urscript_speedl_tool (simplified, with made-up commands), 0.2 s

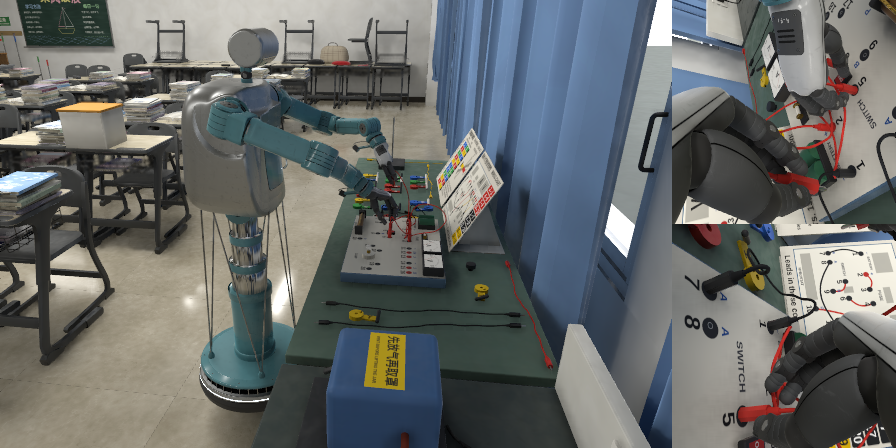R 189 681 1662, 33 90 -27, 79 -11 60, 19, tips 15 30 125, 24 64 125, 6 64 125. L 215 570 1794, 45 89 6, -13 0 99, 4, tips 15 -35 124, 24 -55 126, 6 -54 125. Base. Camera 759, 0 39 92, 100 0 0

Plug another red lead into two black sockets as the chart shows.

right: speedl(in_tool([-0.005, -0.007, -0.162, 0.00, 0.00, 0.00]), a=5)
right: rq_move(205)
right: set_thumb([0.000, 0.000, 0.000])
right: set_index([0.000, 0.000, 0.000])
right: set_middle([0.000, 0.000, 0.000])
left: speedl(in_tool([0.000, 0.000, 0.000, 0.00, 0.00, 0.00]), a=5)
left: rq_move(255)
left: set_thumb([0.000, 0.000, 0.000])
left: set_index([0.000, 0.000, 0.000])
left: set_middle([0.000, 0.000, 0.000])
set_base([0.000, 0.000, 0.00])
